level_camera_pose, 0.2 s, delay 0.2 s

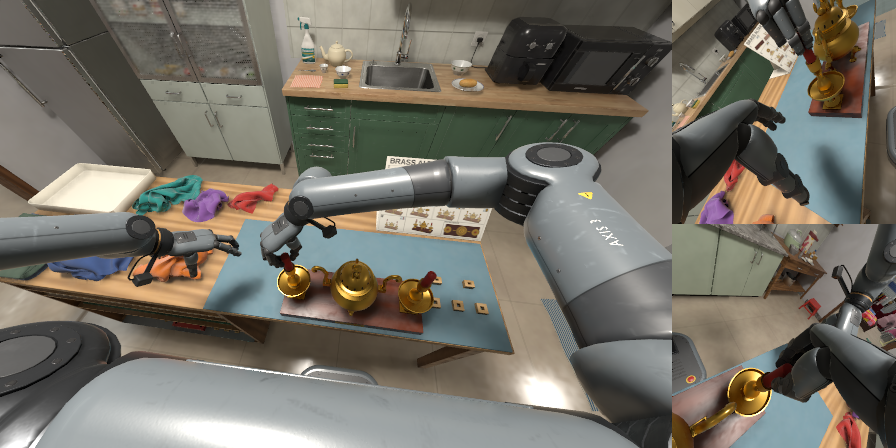R -130 512 277, 2 100 -1, -92 1 -39, 14, tips 17 30 124, 25 61 124, 6 60 124, -14 43 56. L -333 556 292, 0 100 1, -79 0 -61, 96, tips 16 13 122, 29 -106 123, 6 -106 125, -13 -40 66. Base. Camera 771, 0 80 60, 100 0 0
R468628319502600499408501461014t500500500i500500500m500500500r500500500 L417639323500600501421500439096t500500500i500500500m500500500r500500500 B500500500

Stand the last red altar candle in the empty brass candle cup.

R468631319502600499408501461000t501511497i500494498m500496498
